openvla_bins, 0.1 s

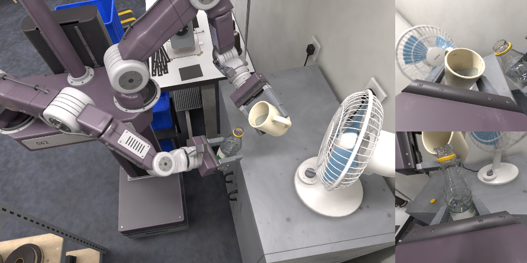R 115 57 832, 82 -12 56, 42 79 -45, 58. L 216 -25 751, 49 82 -29, -59 55 59, 78. Camera 855, -9 -54 -83

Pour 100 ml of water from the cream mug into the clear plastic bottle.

128 130 128 129 133 124 120 137 123 142 120 117 129 157
